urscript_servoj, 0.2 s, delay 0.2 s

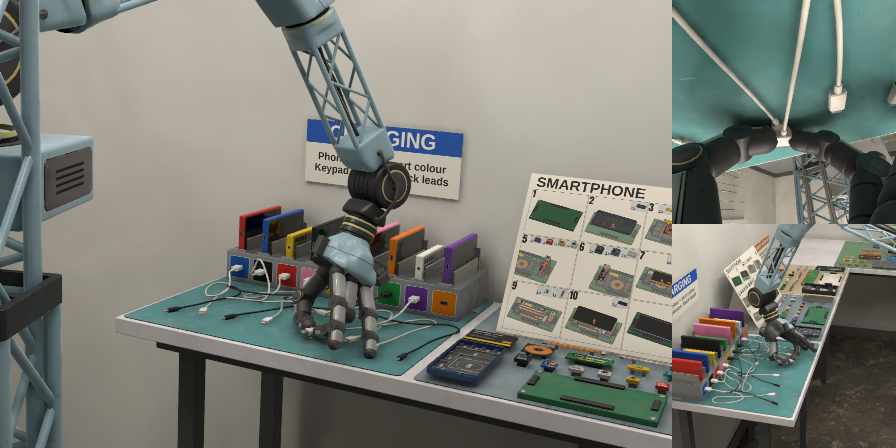R joints 30 66 -11 86 14 59 93, 537 -355 8, -37 32 -87, -76 -65 8, 10, tips 0 -18 157, 30 120 160, 0 15 160, -30 106 171. Torso joints 645. Camera -938 -542 495, 97 10 -20, 12 -99 5
servoj([0.5278, 1.1461, -0.1863, 1.5087, 0.2414, 1.0235, 1.6220])
rq_move(238)
set_thumb([0.000, -0.018, 0.157])
set_index([0.030, 0.120, 0.160])
set_middle([0.000, 0.015, 0.160])
set_ring([-0.030, 0.106, 0.171])
set_torso([0.645])

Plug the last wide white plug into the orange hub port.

servoj([0.5366, 1.1381, -0.1795, 1.5124, 0.2469, 1.0299, 1.6113])
rq_move(255)
set_thumb([0.000, -0.013, 0.154])
set_index([0.030, 0.112, 0.167])
set_middle([0.000, 0.006, 0.155])
set_ring([-0.030, 0.100, 0.174])
